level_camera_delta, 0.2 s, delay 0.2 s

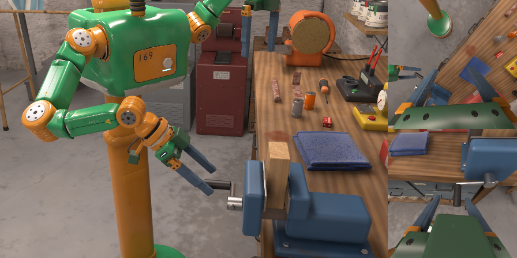R 33 478 676, 70 71 -2, -12 9 -99, 64. L 160 248 905, 0 100 0, 79 0 61, 80. Camera 1435, 0 46 89, 100 0 0

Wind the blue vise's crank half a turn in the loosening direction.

R499501499500501500500 L500500500
